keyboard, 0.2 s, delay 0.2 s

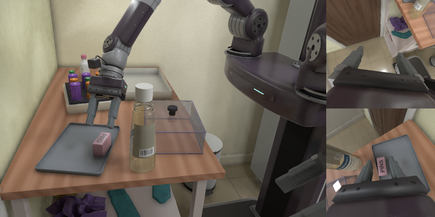R -150 348 623, -12 76 -64, -98 0 18, 47. L 223 310 322, -68 73 10, 26 11 96, 94. Camera 440, 2 43 90, 100 -5 0

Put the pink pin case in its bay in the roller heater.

R> f2
